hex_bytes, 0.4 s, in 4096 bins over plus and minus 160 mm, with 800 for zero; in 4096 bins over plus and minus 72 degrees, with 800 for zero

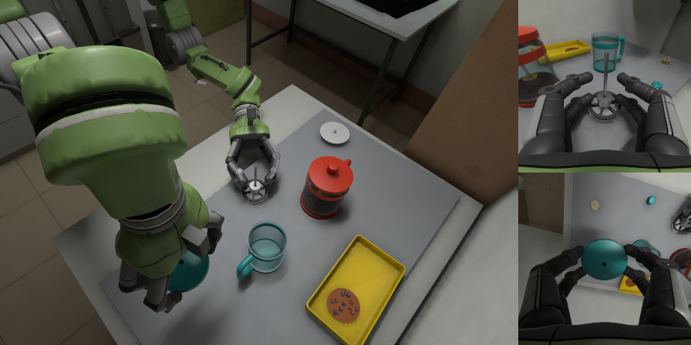R -87 386 132, 0 100 0, 49 0 87, 54, tips 19 -35 146, 18 35 146, -18 35 146, -18 -36 146. L 12 536 366, 14 24 -96, -99 0 -14, 34, tips 18 25 146, 18 -25 146, -18 -25 146, -18 25 146. Base. Camera 600, 3 81 59, 100 -4 0

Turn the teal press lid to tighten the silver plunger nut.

80683D80C8008017F2AFC8008008008008008008008008008008008008018017C28077FF7FEB7380080080080080080080080080080080E7FE800800800
